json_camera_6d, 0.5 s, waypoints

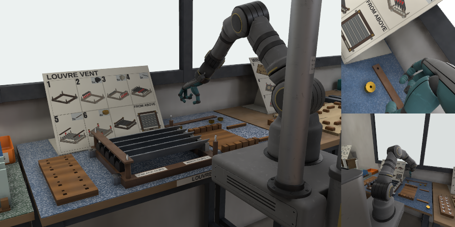R 77 -39 1313, 0 97 26, -78 -16 61, 23, tips 13 15 91, 13 64 92, 5 37 62. Base. Camera 421, -1 -96 -26
{"arm": {"position": [0.077, -0.039, 1.313], "rotation": [-0.627, 0.206, -0.752, -0.779, -0.161, 0.605], "gripper": 0.023, "thumb": [0.013, 0.015, 0.091], "index": [0.013, 0.064, 0.092], "middle": [0.005, 0.037, 0.062]}, "base": [0.000, 0.000, 0.000]}

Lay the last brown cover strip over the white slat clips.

{"arm": {"position": [0.087, -0.014, 1.439], "rotation": [-0.826, 0.157, -0.541, -0.563, -0.207, 0.800], "gripper": 0.023, "thumb": [0.013, 0.014, 0.091], "index": [0.013, 0.064, 0.092], "middle": [0.005, 0.037, 0.062]}, "base": [0.000, 0.000, 0.000]}
